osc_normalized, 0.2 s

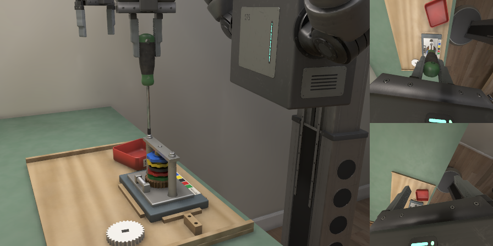R 529 -241 1168, 0 0 -100, -71 -70 0, 110. L 456 159 1154, 0 0 -100, -100 0 0, 31. Camera 589 906 1239, -26 -92 -30, -96 27 0

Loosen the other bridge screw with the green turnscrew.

[0.000, 0.000, 0.000, 0.000, 0.000, 0.000, -1.00, -0.001, 0.003, 0.000, -0.001, -0.007, 0.711, 0.61]
